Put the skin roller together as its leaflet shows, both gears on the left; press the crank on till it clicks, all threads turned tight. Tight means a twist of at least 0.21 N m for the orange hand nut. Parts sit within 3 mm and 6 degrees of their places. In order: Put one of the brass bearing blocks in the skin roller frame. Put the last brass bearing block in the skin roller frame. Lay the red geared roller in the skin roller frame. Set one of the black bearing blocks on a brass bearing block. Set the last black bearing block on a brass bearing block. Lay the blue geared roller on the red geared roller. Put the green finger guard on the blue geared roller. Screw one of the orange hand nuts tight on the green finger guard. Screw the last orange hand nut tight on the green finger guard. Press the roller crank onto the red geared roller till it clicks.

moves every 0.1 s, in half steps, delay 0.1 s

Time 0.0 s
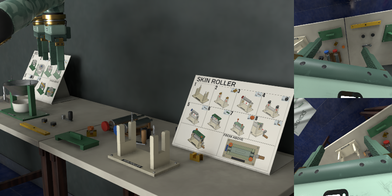C513 R432542552501600500461500592110e410507486 L398547640500600501460499592110e340503682

hold
L492506509500494500500
L480518520500486500500
R497498500 L467534539500476500500
L455546553500466500500
L445556563500458500500
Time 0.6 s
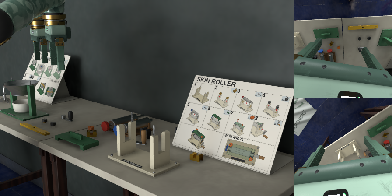C513 R432542552500600501461500592110e410507486 L393552646500600501449499586110e336505687

L440560570498454501500
L439564571498452501500
L437566572500452500500
L442560566500456500500
L449552558500462500500
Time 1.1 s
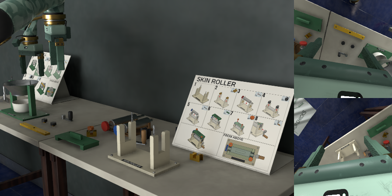C513 R432542552500600501461500592110e410507486 L377569665500600500417500557110e316515700

L460540547500468500500
L472528535501478502500
L482516519501488502500
hold
L498500501500498500500
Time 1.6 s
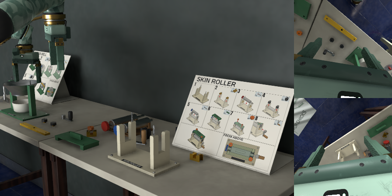C513 R432542552500600501461500592110e410507486 L369578674500600500407500537110e303524705

hold
hold
B501499501
B503498504
B506496507
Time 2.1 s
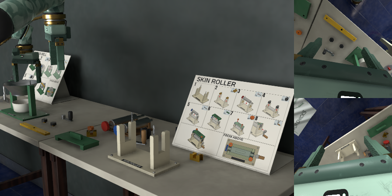C513 R432542552501600500461500592110e410507486 L369578675500600500407500536110e303524705

B510494510
B513492514
B516490518
B518489520
B521487523
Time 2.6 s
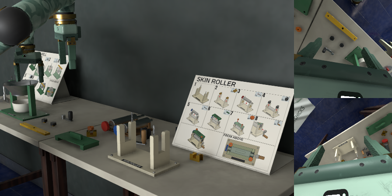C513 R440542557501600501456500590110e420507490 L371578676500600500405500532110e303524703

B523486525
B525485528
B526484529
B527483530
B528483530
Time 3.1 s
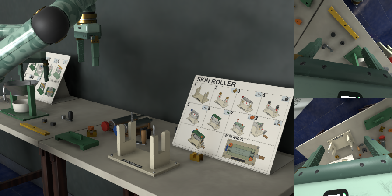C513 R455542569500600500448500585110e442507499 L375578681500600500403500522110e305524701

B528483531
B528483530
B527483530
B526484528
B525485527
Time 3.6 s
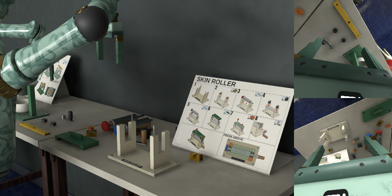C513 R471542583500600501438500579110e465507513 L379578686500600500401500511110e307524698

B523486525
B520487523
B518489520
B515491517
B512492514
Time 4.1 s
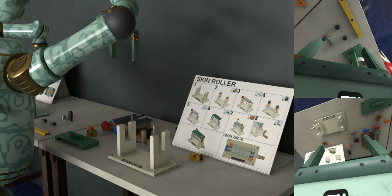C513 R482542596500600501432500573110e483507526 L381578690500600500400500503110e308524696

B509494510
B506496506
hold
hold
hold
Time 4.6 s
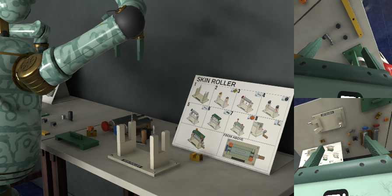C513 R485542600500600501430500571110e489507531 L382578691500600500400500500110e309524695

R505506496500514500460
R513516494500528500460
R519526492500544500460
R524532491500556500474
R528536491500564500500
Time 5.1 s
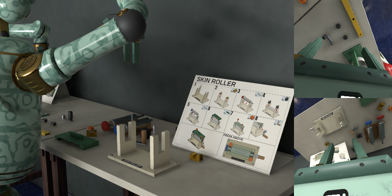C513 R488546598500600500449500586044e490510530 L382578691500600500400500500110e309524695

R531540488499570498500
R531540488499572498500
R531540488500570500500
R531540488502570499500
R531540488500572497500
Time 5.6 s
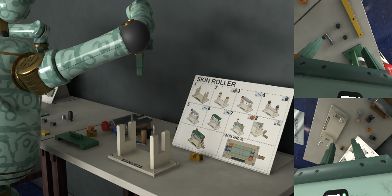C513 R497557596500600500512500599044e493517526 L382578691500600500400500500110e309524695

R531540488500572500500
R531540488500572500500
R531540488500570500500
R530540489500570500500
R530540489499572498500
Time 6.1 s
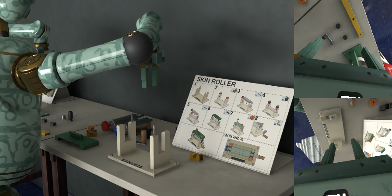C513 R505568593500600500570500571044e495525523 L382578691500600500400500500110e309524695

R531540488499572498500
R533540490502570499500
R533540490502570499500
R530540489499572498500
R530540489499572498500
